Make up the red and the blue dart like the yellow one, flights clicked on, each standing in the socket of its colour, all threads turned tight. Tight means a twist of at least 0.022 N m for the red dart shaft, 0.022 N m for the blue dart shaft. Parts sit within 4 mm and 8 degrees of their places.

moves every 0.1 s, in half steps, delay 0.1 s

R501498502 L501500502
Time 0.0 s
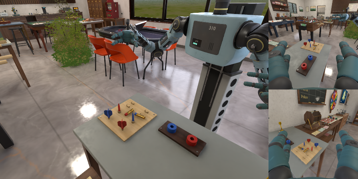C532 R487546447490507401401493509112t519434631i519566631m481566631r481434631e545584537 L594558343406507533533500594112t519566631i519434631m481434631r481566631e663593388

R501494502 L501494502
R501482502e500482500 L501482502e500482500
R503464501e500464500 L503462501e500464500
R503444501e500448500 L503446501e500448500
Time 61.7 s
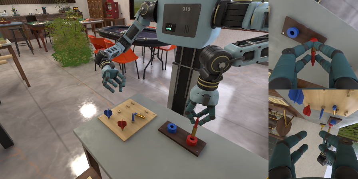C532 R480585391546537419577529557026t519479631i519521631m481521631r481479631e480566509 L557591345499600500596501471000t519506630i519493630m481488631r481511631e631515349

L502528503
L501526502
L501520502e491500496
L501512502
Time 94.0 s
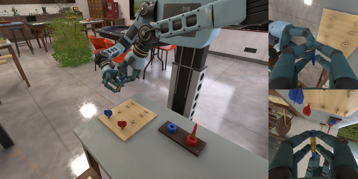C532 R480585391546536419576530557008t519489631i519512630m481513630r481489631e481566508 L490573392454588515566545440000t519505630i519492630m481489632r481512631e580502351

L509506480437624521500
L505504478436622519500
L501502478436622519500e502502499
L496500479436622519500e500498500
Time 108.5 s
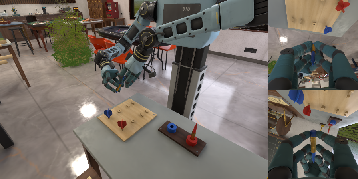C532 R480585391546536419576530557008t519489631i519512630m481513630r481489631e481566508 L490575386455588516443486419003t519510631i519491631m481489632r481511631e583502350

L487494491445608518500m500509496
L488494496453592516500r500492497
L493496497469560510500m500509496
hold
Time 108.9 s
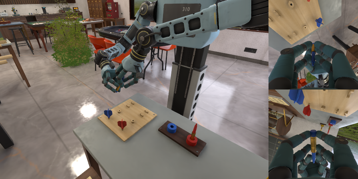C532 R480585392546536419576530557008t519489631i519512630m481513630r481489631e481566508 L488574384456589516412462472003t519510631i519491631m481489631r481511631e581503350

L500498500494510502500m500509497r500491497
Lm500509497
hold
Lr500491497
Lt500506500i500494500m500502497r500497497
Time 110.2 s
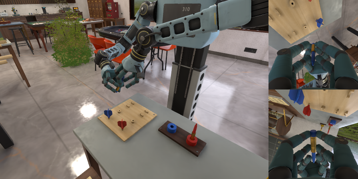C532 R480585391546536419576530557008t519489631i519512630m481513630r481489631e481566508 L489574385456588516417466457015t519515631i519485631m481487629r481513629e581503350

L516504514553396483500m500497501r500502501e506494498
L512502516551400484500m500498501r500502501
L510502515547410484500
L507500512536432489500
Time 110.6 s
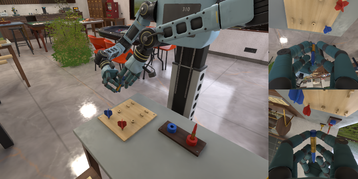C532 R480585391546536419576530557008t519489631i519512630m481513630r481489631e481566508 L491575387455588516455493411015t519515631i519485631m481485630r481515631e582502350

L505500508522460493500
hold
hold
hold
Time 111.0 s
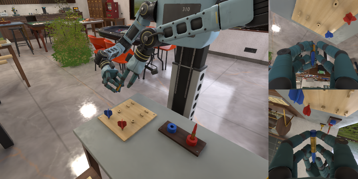C532 R480585391546536419576530557008t519489631i519512630m481513630r481489631e481566508 L491575388455588516477506403015t519515631i519485631m481485631r481515631e583502350

hold
Lt500494499i500505500m500504500r500495500
hold
Lt500495500m500504500
Lt500496500i500505500m500504500r500495500
Lt500496500i500505500m500499500r500501500
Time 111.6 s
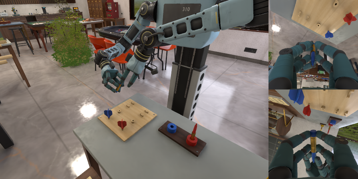C532 R480585391546536419576530557008t519489631i519512630m481513630r481489631e481566508 L491575388455588516477506403006t519510631i519488631m481487631r481512631e583502350

Lt500495500i500505500r500501500
Lt500498500i500503500m500501500r500498499
Lt500498499i500504498m500507498r500492498
Li500505498m500508498
Lt500498499r500493498
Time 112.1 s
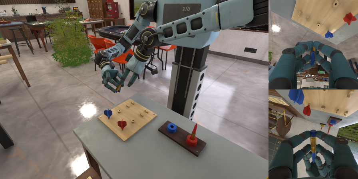C532 R480585391546536419576530557008t519489631i519512630m481513630r481489631e481566508 L491575388455588516477506403000t519506631i519493631m481488631r481511631e583502350

Li500504498
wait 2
Lt500499499i500503499m500505498r500494498
Lt500503500i500498500m500502499r500499499
Lt500507500i500493500m500498499r500503499
L501498502502496499500t500508500i500491500m500497499r500505499
L503498508514470496500m500497500r500505500
L501496513526446493500r500503500e497494502
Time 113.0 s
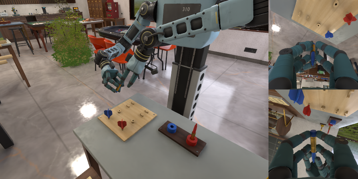C532 R480585391546536419576530557008t519489631i519512630m481513630r481489631e481566508 L491575388455588516478507403011t519514631i519487631m481486631r481514631e583502350

L503498512525450494500
L503498508
L502498503506490498500
L501498502
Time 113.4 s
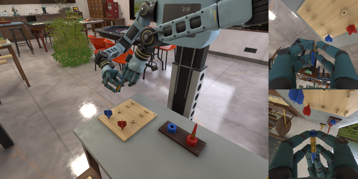C532 R480585392546536419576530557008t519489631i519512630m481513630r481489631e481566508 L491575390454587515503519402015t519515631i519484631m481485631r481516631e582501350

hold
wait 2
Lt500496500i500504500m500505500r500495500
hold
Lt500496500i500504500m500505500
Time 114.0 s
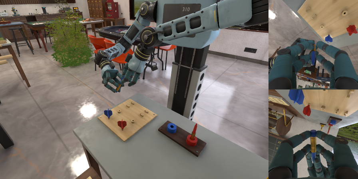C532 R480585391546536419576530557008t519489631i519512630m481513630r481489631e481566508 L491575390454587516504520402012t519514631i519486631m481486631r481514631e582501350

Lt500496500i500504500m500505500r500495500
Lt500496500i500504500m500500499r500501500
Lt500496500i500504500m500500499r500500499
Lt500496500i500504500r500500499
Lt500496500i500504500
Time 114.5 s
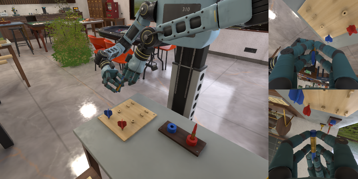C532 R480585391546536419576530557008t519489631i519512630m481513630r481489631e481566508 L491575390454587516504520402002t519509631i519490631m481488631r481513632e582501350

Lt500499499i500502499m500503499r500497499
Lt500497498i500506497m500508497r500492497
Lt500499498i500504497m500505498r500495498
Lt500498499i500503498
hold
Lt500498500i500503499
hold
Rt500507497i500487494m500487494r500512495
Rt500499500i500499500m500501500r500501500
Rt500498500i500502500m500502500r500498500
Rt500496500i500504500m500504500r500496500
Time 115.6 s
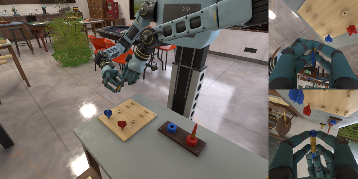C532 R480585391546536419576530557009t519487631i519513630m481513630r481488631e481566508 L491575390454587516504520402000t519506631i519493630m481489631r481512631e582501350

Rt500492500i500507500m500507501r500492500
Ri500508500m500508501r500492500
Ri500505500m500504501r500495500
Rt500499500i500501500
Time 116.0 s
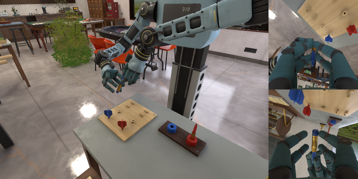C532 R480585391546536419576530557025t519479631i519521631m481521631r481480631e481566508 L491575390454587516504520402000t519506631i519493630m481489631r481512631e582501350

L505500497
L510504489
L523510476501496497500
L539514461504488491500
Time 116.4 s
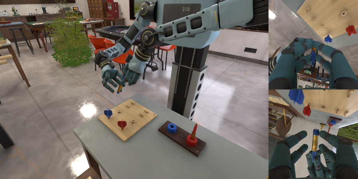C532 R480585392546536419576530557026t519479631i519521631m481521631r481479631e481566508 L491575389454587516504519402000t519506631i519493630m481489631r481512631e583502350

L561512450507472481500
L582508446510454470500e546486490
L598502445510440460500e543478494
L606500447509430454500e544472496
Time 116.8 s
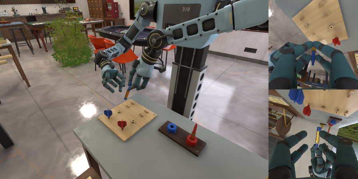C532 R480585391546536419576530557025t519479631i519521631m481521631r481479631e481566508 L502578380462592512523522405000t519506631i519493630m481489631r481512631e589502348

L612500448508424452500e541474498
L612500448503422453500
L610504449499426458500
L605512453496440464500
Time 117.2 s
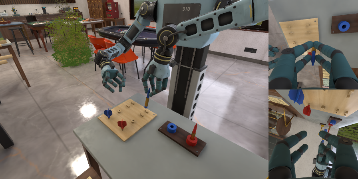C532 R480585391546536419576530557025t519479631i519521631m481521631r481479631e481566508 L521578371484599504566514426000t519506631i519493630m481489631r481512630e597497347

L597522455497456476500
L589532460498476485500
L574534467e559530496
L554530477e546530497
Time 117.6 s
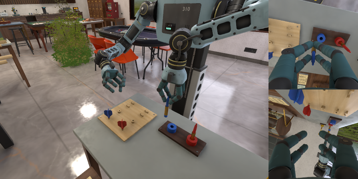C532 R480585391546536419576530557025t519479631i519521631m481521631r481479631e481566508 L535581364496600500582504443000t519506631i519493630m481489631r481512630e607498346

L534518486
hold
L507502500
hold
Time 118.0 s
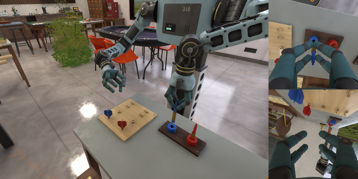C532 R480585391546536419576530557025t519479631i519521631m481521631r481479631e481566508 L542585360497600500583502444000t519506631i519493630m481489631r481512630e614502346

hold
hold
hold
hold
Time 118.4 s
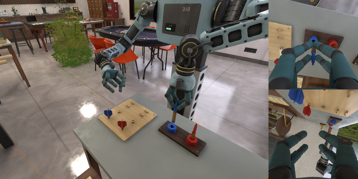C532 R480585391546536419576530557025t519479631i519521631m481521631r481479631e481566508 L543585360498600500583502444000t519506631i519493630m481489631r481512630e614502346

hold
hold
hold
L501508502
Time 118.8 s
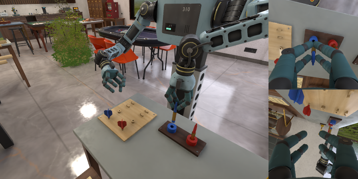C532 R480585391546536419576530557025t519479631i519521631m481521631r481479631e481566508 L543585360498600500583502444000t519506631i519493630m481489631r481512630e614502346

L501516502
L498528501
L498532501e497528495
L501532502
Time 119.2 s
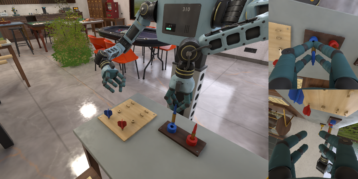C532 R480585391546536419576530557025t519479631i519521631m481521631r481479631e481566508 L542588360497600500583502444000t519506631i519493630m481489631r481512630e613503346

L501528502499498503500
L503528501
L501528502
L501526502
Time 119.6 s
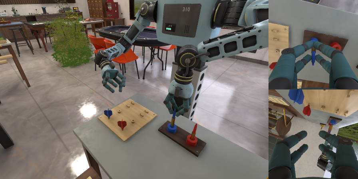C532 R480585391546536419576530557025t519479631i519521631m481521631r481479631e481566508 L542593360497600500583503445000t519506631i519493630m481489631r481512630e612507345

L501520502
L501512502
hold
hold
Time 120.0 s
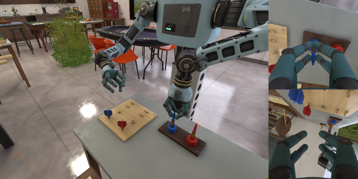C532 R480585391546536419576530557025t519479631i519521631m481521631r481479631e481566508 L542597360497600500583503445000t519506631i519493630m481489631r481512630e611509345

hold
hold
L501500502
hold
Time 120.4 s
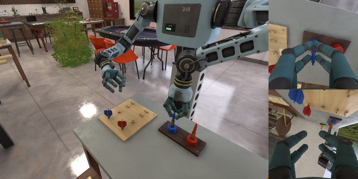C532 R480585391546536419576530557025t519479631i519521631m481521631r481479631e481566508 L542597360497600500583503445000t519506631i519493630m481489631r481512630e611509345

hold
R498498508
R494494513 Lt500501499i500500499m500502499r500498499
R487490527 Lt500508500i500494500m500497500r500503500
R481488538 L501496502500502500500t500513501i500488501m500492501r500507501
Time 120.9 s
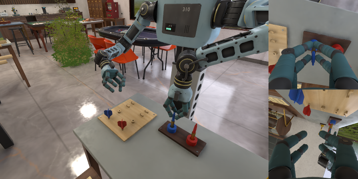C532 R480585392546536419576530557025t519479631i519521631m481521631r481479631e481566509 L542598360496600500583503445000t519506631i519493630m481489631r481512630e611509345

R475486547 L501488502t500512501i500488501m500492501r500508501
R473482550 L501476502500500500500m500494500
R473482550 L497456502500496500500r500503500
R476484548 L487444501504488502500
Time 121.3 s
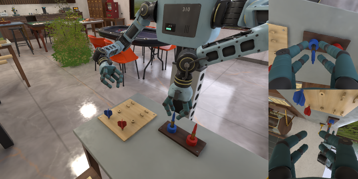C532 R476583398546536419577530557025t519479631i519521631m481521631r481479631e480564514 L542597360497600500583503444020t519519631i519482631m481482631r481518631e612508345

R481488538 L461444501510472508500
R487490527 L435456498519454512500e471488499
R492494514 L406472498527436513500
L386484496533422515500
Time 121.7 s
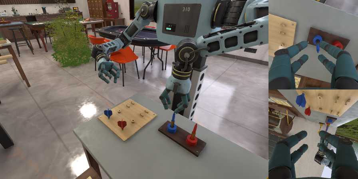C532 R472580405546536419577530557025t519479631i519521631m481521631r481479631e479561520 L538588360494600503588507453024t519520631i519480631m481480631r481520631e611506345

L376490498540416515500
L373492498544412513500
L373494498547414511500
L373496498549414507500e422536511
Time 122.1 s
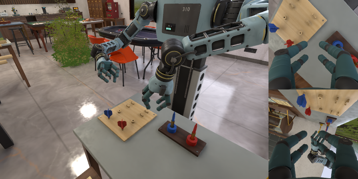C532 R471580406546536419577530557025t519479631i519521631m481521631r481479631e479561520 L516585360481596519598519504025t519520631i519480631m481480631r481520631e600508345

L375498496552418503500e421538517
L380504498552424500500e420544523
L399522498545438500500e429546526
L426540499533452500500e440552524
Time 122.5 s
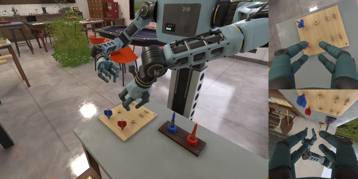C532 R471580407546536419577530557025t519479631i519521631m481521631r481479631e479561520 L495584360467588534584511554025t519520631i519480631m481480631r481520631e586514348

L457550499520470502500e461546520
L481548500
L497534499
hold
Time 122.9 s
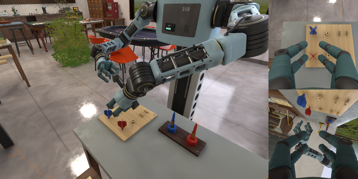C532 R471580407546536419577530557025t519479631i519521631m481521631r481479631e479561520 L484590360460582540571500571025t519520631i519480631m481480631r481520631e578522351

L503506501500500500500
hold
hold
hold
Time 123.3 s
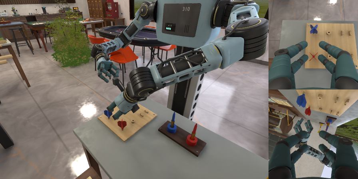C532 R471580407546536419576530557025t519479631i519521631m481521631r481479631e479561520 L484594360459582540570500571025t519520631i519480631m481480631r481520631e578523352

L504504502
L504512502
L504524502
L504534502
